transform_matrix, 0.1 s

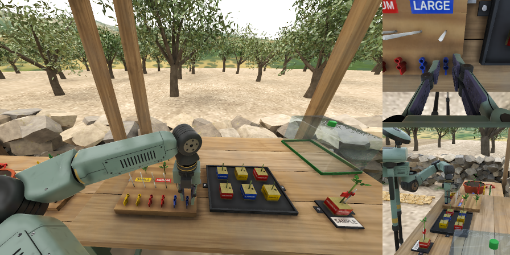R 527 -126 39, 0 0 -100, -39 -92 0, 23. Base. Camera 241 -32 475, 83 -32 -46, -35 -94 0
matrix: 0.919 -0.394 0.000 0.527 -0.394 -0.919 0.001 -0.126 -0.001 -0.001 -1.000 0.039; gripper: 0.023
base: 0.000 0.000 0.000

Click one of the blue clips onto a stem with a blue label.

matrix: 0.918 -0.396 0.000 0.526 -0.396 -0.918 0.001 -0.126 -0.001 -0.001 -1.000 0.025
